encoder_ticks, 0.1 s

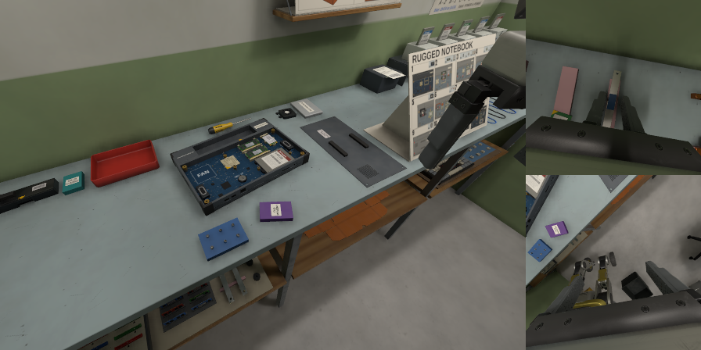R joints -14 121 38 125 -54 88 -131, 306 -264 1140, 0 0 -100, 0 -100 0, 110. L joints 57 93 -86 61 -105 63 91, 220 780 890, -19 43 -88, 92 39 0, 28. Torso joints 436. Base. Camera 120 -2 1310, 69 -2 -72, -3 -100 0
1892,3424,2478,3475,1438,3053,559,110,2698,3106,1064,2743,857,2763,3086,28,436,0,0,2048

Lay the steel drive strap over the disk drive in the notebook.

1892,3424,2478,3476,1438,3054,559,110,2692,3101,1058,2738,862,2753,3089,28,436,0,0,2048
